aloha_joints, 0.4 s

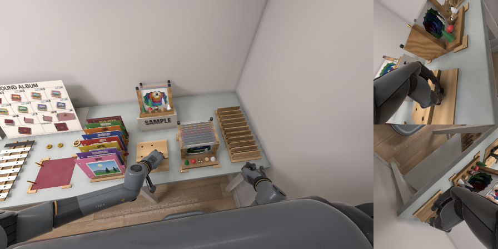R joints -51 26 -18 120 -35 -29 -50, 300 -360 107, 56 -72 -40, 41 66 -63, 15, tips 16 31 123, 25 63 124, 6 62 124, -13 40 66. L joints 18 49 -80 97 -32 -34 65, 429 108 24, 30 16 -94, -69 72 -9, 6, tips 17 -30 123, 25 -61 125, 6 -44 75, -13 -40 67. Torso joints 833. Base. Head -8 55. Camera 121 -10 777, 57 -8 -82, -14 -99 0
[0.313, 0.858, -1.389, 1.687, -0.550, -0.589, 1.133, 0.06, 0.017, -0.030, 0.123, 0.025, -0.061, 0.125, 0.006, -0.044, 0.075, -0.013, -0.040, 0.067, -0.896, 0.450, -0.307, 2.094, -0.616, -0.506, -0.876, 0.15, 0.016, 0.031, 0.123, 0.025, 0.063, 0.124, 0.006, 0.062, 0.124, -0.013, 0.040, 0.066, 0.833, 0.000, 0.000, 0.000, -0.138, 0.960]

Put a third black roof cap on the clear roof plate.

[0.315, 0.868, -1.391, 1.709, -0.538, -0.599, 1.124, 0.00, 0.017, -0.034, 0.123, 0.025, -0.055, 0.124, 0.006, -0.044, 0.074, -0.013, -0.040, 0.066, -0.895, 0.449, -0.307, 2.094, -0.616, -0.506, -0.876, 0.15, 0.017, 0.031, 0.123, 0.025, 0.063, 0.124, 0.006, 0.062, 0.124, -0.013, 0.040, 0.066, 0.833, 0.000, 0.000, 0.000, -0.138, 0.959]
